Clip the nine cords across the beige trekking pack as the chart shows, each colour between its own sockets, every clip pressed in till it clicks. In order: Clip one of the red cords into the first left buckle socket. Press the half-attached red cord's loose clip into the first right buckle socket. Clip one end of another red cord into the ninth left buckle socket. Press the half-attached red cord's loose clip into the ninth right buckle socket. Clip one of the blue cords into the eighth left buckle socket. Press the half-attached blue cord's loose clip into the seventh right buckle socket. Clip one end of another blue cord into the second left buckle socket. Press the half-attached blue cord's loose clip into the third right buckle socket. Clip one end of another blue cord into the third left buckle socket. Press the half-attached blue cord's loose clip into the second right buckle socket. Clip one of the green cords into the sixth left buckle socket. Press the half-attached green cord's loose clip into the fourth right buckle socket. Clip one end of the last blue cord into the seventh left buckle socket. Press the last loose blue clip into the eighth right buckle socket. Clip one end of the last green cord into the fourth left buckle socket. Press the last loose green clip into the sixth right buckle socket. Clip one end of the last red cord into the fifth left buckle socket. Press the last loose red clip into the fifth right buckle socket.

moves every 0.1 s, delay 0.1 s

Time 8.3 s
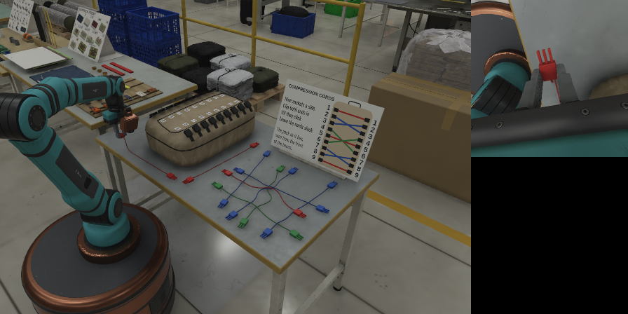C534 R377700591499600500566500575022

R544452460499500498500
R543455461
R542458462
R541459463
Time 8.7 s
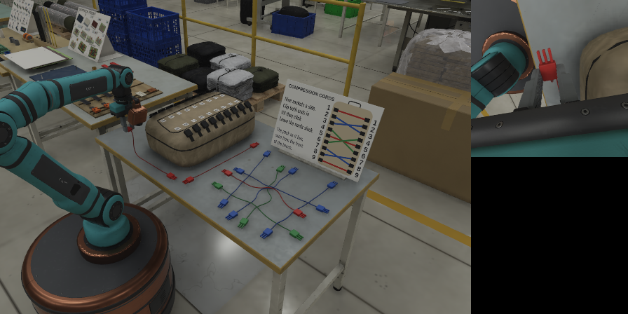C534 R392684577500600501565500576022

R541460463
R541459464
R541458464499500498500
R541458464
